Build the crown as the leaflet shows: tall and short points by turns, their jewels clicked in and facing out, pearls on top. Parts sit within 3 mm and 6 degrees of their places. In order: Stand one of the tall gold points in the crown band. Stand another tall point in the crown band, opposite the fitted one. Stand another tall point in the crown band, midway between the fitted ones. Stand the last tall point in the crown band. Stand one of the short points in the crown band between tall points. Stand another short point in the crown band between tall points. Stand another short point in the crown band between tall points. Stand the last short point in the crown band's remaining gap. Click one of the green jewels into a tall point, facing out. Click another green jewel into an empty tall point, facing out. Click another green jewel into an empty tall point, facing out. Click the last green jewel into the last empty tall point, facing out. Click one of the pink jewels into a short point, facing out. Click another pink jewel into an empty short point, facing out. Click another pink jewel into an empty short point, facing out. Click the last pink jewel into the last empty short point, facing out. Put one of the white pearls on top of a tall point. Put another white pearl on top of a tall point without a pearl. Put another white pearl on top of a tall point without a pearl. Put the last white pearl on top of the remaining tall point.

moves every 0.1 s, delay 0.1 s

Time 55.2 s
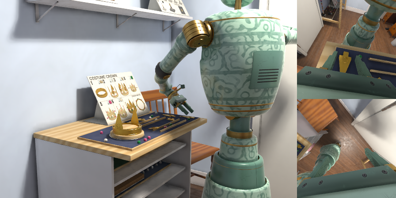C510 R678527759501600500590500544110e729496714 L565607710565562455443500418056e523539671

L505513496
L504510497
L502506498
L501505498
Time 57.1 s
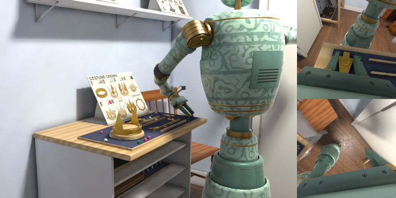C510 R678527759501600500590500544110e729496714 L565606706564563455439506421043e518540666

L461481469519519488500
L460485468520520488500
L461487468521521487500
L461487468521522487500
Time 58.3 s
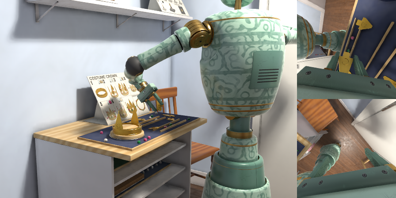C510 R678527759501600500590500544110e729496714 L513589665559571461444570543043e486529616

L463494470522525489500
L462495469521525489500
L462497469521525490500e500493477
L462497469520525490500e501494479
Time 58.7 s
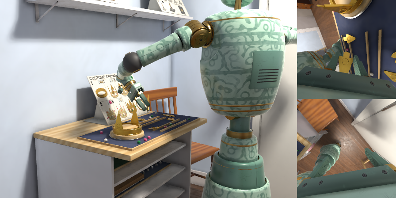C510 R678527759501600500590500544110e729496714 L498587653557573462474559576043e485525607

L462498468520525490500e501494482
L461498469519524491500
L461499469518523492500
L464501471517522492500
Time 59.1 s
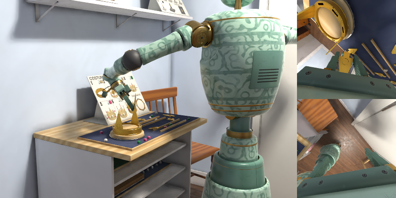C510 R678527759501600500590500544110e729496714 L481586640555576464513534593043e485522599

L468502473515520493500
L473504476513518494500e501500497
L478506480511515495500
L486510485508511497500
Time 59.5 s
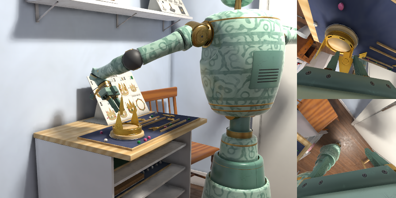C510 R678527759501600500590500544110e729496714 L467587628553578466544509589043e486522597

L494515489505507499500
L499514494
L501510498
L501505500500500500500
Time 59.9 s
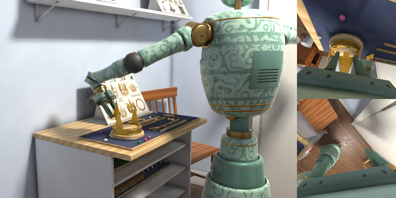C510 R678527759501600500590500544110e729496714 L463592622552579467554500584043e487526597

hold
hold
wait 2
L500502500
L499504501500501500500
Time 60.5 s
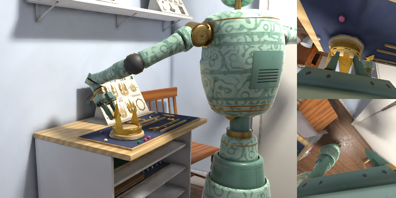C510 R678527759501600500590500544110e729496714 L463593622552579467554500584043e488527597

L499505501
L499505500500500501500
L499505499
L500505499
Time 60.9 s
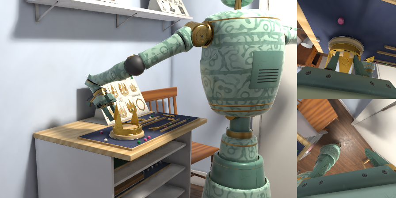C510 R678527759501600500590500544110e729496714 L463595623551579466555500584043e488528598

L501504500
L500504500
L500503500
L500501500
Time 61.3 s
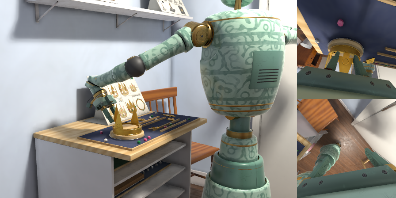C510 R678527759501600500590500544110e729496714 L463598623551579467555500584043e489530599

hold
L500500500
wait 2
L500503500
L501506500
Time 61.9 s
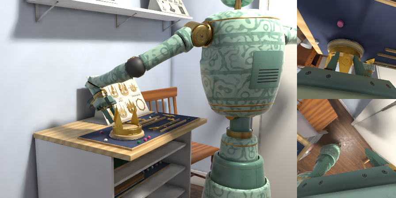C510 R678527759501600500590500544110e729496714 L463598623551579466555500584043e489530600

L501507500
L500505499
L500503499
L500501500500500500510
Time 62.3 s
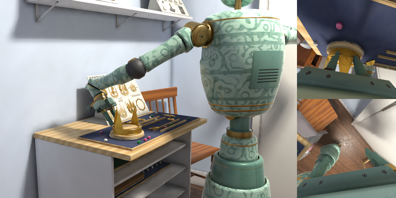C510 R678527759501600500590500544110e729496714 L463601623551579466555500584043e489532601

hold
hold
hold
L500499500
L496494503
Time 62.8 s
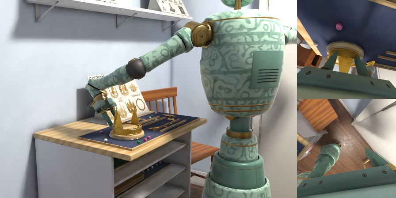C510 R678527759501600500590499544110e729496714 L463601623551579466555500584053e490532601

L493487508499499501500
L495482521495493504500
L499482535491486507503
L506486543488480509500
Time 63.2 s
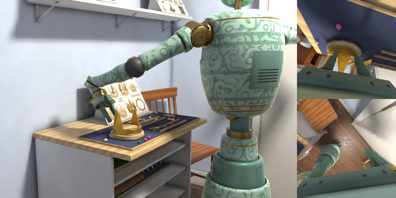C510 R678527759501600500590499544110e729496714 L461595630550580466548507587053e487529607

L513490547486476511500
L517493547485475512500
L518495546484474511500
L520496545484473512500
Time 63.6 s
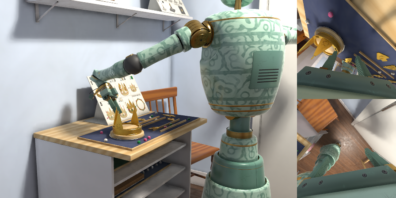C510 R678527759501600500590499544110e729496714 L466591650549581467512532594056e485528617

L521497544485473512500
L522498541485472512500
L523499539484471513500
L524499538484471513500
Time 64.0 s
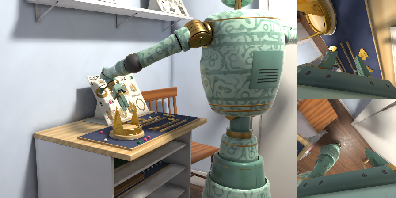C510 R678527759501600500590499544110e729496714 L475590667548582467472549582056e486527625

L526499537484471513500
L527500535485471512500
L528501534485471512500
L530502533485471513500
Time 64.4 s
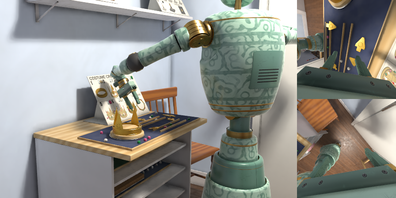C510 R678527759501600500590499544110e729496714 L486590683545583468432556547056e488527636

L532502532485471513500
L534503531485471512500
L535504530486471512500
L537504529487471512500
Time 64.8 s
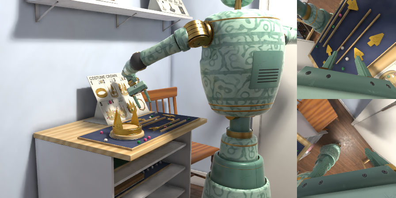C510 R678527759501600500590499544110e729496714 L502592699543584468410543493056e493526650

L539505528487471511500
L541506527487472511500
L541506526488473511500
L540507524489475510500
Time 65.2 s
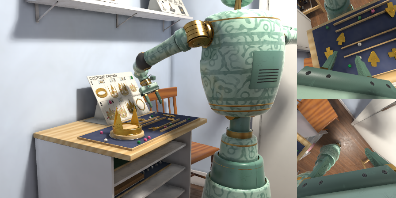C510 R678527759501600500590499544110e729496714 L517594710542585469415524453056e499527658

L537508521490477509500
L530510517492482507500
L523511511495487505500
L514512505497492503500
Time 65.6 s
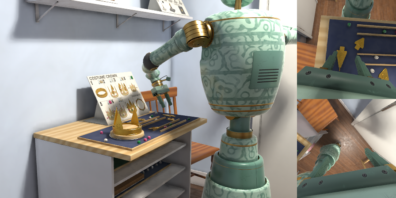C510 R678527759501600500590499544110e729496714 L533598720540586469434504425056e508528668

L506511500
L503506499
hold
L500500500
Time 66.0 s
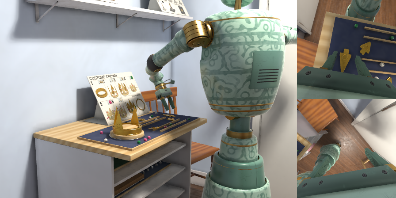C510 R678527759501600500590500544110e729496714 L537602721540586470440500420056e512530670

hold
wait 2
L500503498
L500507498500500501500
L501511498
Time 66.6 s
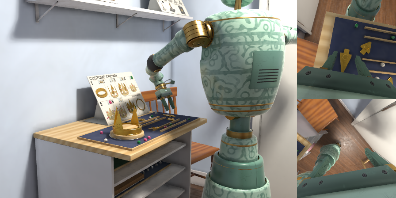C510 R678527759501600500590500544110e729496714 L537604721540586470440500420056e512530670

L503514497
L504515497
L503514497
L502509498
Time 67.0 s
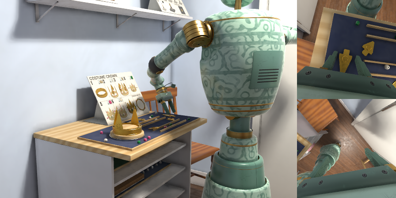C510 R678527759501600500590500544110e729496714 L538610719540587469440500420056e515534670

L501505499
hold
L500501500
L500501500500500500460
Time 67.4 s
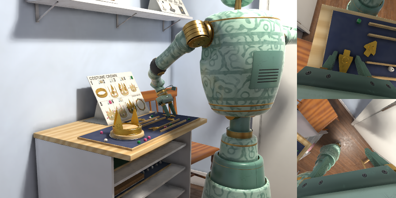C510 R678527759501600500590500544110e729496714 L539612719540587470440500420056e516534670

L500501499500500500460
L500501499500500500460
L500501499500500500490
L500501499500500501490
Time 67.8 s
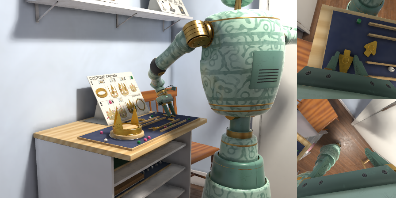C510 R678527759501600500590500544110e729496714 L539612719540587470440500420043e516534670

L500501499500500501490
L500501499500500500500
hold
hold
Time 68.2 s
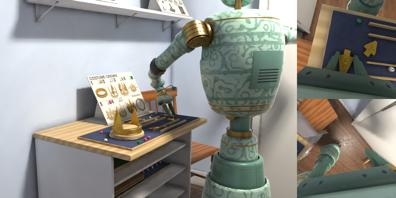C510 R678527759501600500590500544110e729496714 L539612719540587470440500420043e516534670

hold
hold
L500492499
L499483499501500501500
L494472496505501505500
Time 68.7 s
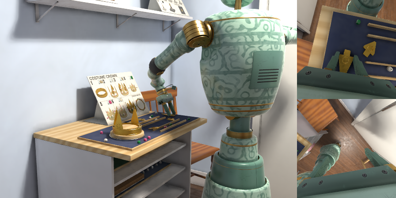C510 R678527759501600500590500544110e729496714 L539608719539587471440500420043e513533668

L489465491510502509500
L486466487514502513500
L484471485517502516500
L483474485519502518500
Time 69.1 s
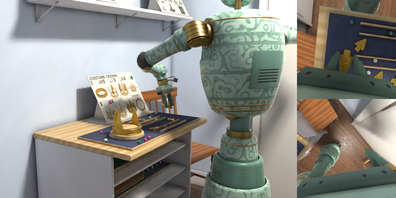C510 R678527759501600500590500544110e729496714 L534596715523596486437503422043e499526659

L483475485519502518500e477488467
L484477486517503518500
L485480487515503517500
L488485490512502512500
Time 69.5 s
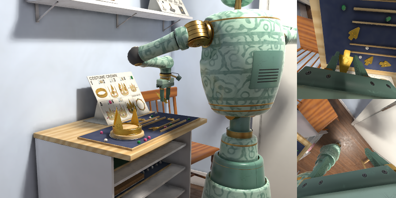C510 R678527759501600500590500544110e729496714 L526585709496599514433507426043e488520645

L492491494507501507500
L497496497503500504500
L499498499
hold
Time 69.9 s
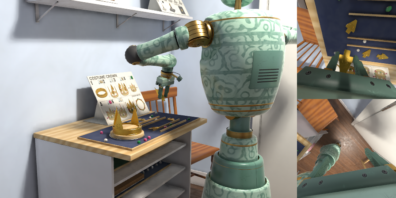C510 R678527759501600500590500544110e729496714 L523582707486596523431507428043e485518639

hold
hold
B496503503
B489508509
B481513515
